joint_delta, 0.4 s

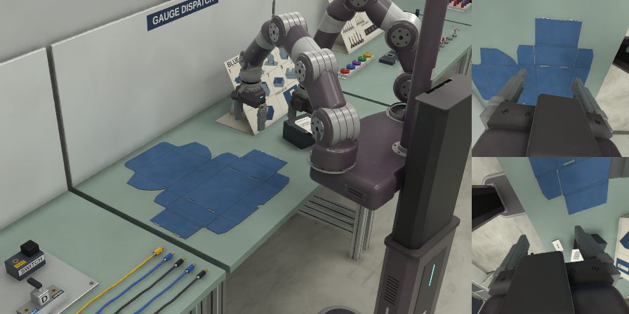R joints -25 19 22 118 -4 18 -62, 355 -60 191, 4 0 -100, 100 0 4, 94. L joints -19 44 15 77 1 44 -71, 513 32 184, -1 -1 -100, -100 -1 1, 94. Torso joints 808. Base. Camera -736 1363 1174, 60 -61 -53, -70 -71 2

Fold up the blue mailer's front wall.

R503499501502502498496500 L498499500500499501503500 B509600552
